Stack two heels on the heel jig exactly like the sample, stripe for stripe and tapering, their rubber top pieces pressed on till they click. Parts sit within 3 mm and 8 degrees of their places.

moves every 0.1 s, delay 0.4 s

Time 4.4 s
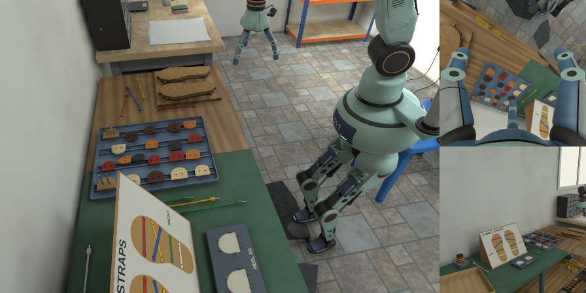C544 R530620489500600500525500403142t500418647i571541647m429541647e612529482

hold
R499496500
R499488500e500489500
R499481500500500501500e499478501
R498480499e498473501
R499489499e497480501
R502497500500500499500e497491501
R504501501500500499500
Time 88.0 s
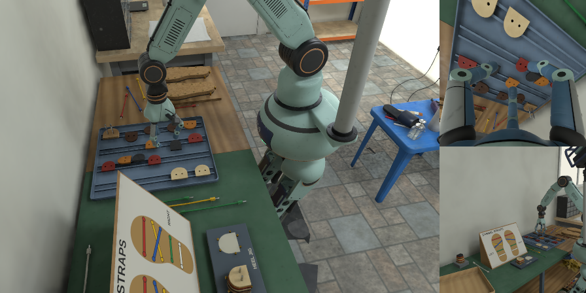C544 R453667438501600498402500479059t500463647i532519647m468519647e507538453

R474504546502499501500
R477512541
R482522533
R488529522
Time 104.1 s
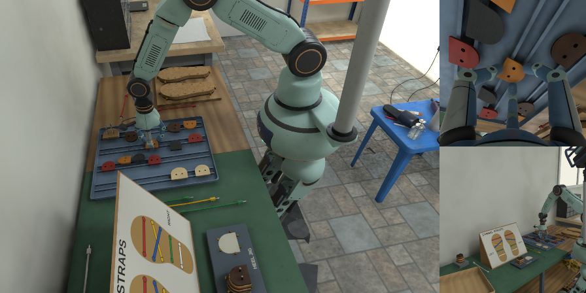C544 R438692454500600500485500599039t500472646i525514646m478513647e488558459

Ri493496497m507497497
Rt500504499i492495497m508496497
Rt500506498i491495496m509495496
R501497500i489494496m511495496
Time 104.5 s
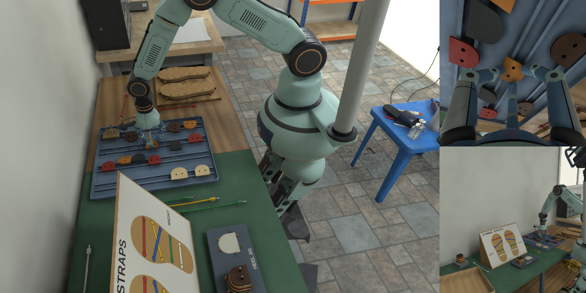C544 R438692455500600500486500599032t500476645i522512646m480511646e488558459

R501490500t500507497i488494495m512494495
R500480500t500508497i487493495m513494494
R500472500t500509497i486493494m514493494
R500462499t500510496i485492493m515492493
R501455498t500511495i484491492m516492492
R505454492500497500500t500512495i483491492m517491491
R510459484500494500500t500513495i482490491
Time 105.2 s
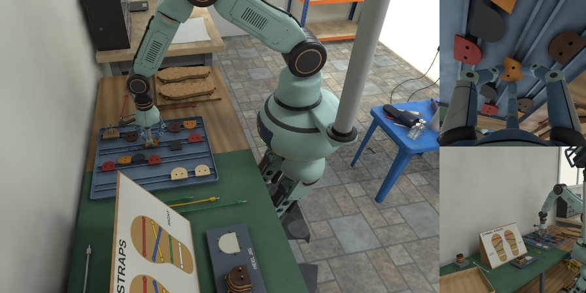C544 R438686454500600500485500599031t500476646i522512646m480511646e492552459

R516470473500490499500t500513494i481490490m519490489
R521481463500487499500t500514494i480489490m520489489
R524493457500485499500t500515493i479488489m521489488
R526498454499483500500t500516493i478488488m522488487
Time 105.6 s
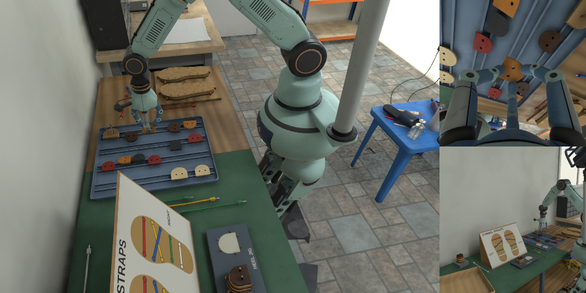C544 R439667452499600500483500598031t500476646i522512646m480511646e503541459

R527500454499483500500
R527500453499483499500
R528500452500483499500
R527500453500483500500
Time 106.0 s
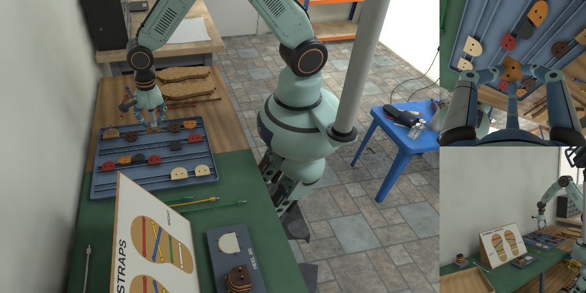C544 R449660436500600500463500593031t500476646i522512646m480511646e510536451

R527500454499484500500
R527500454499484499500
R527500453499483499500
R527500453499483500500
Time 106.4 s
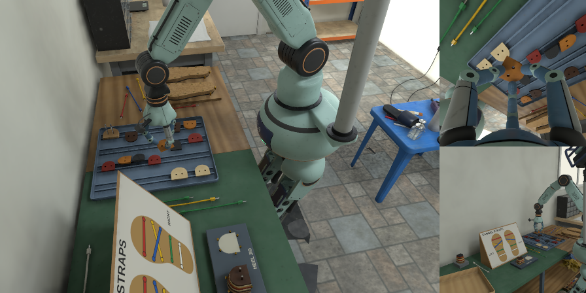C544 R461660415500600500440499580031t500476646i522512646m480511646e516534442

R527500454499483500500
R527500454499483500500
R527500453499483500500
R527500452499483500500
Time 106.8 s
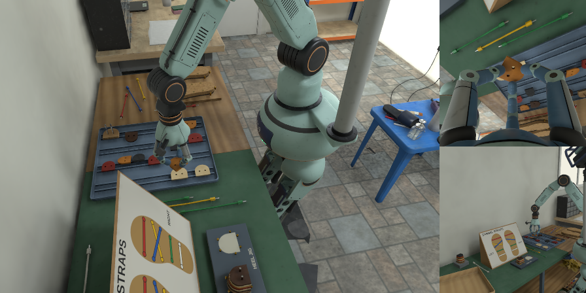C544 R474660392500600500420500560031t500476646i522512646m480511646e520535433

R527500453499483499500
R527500453499483499500
R527500454500483500500
R527500454499483500500
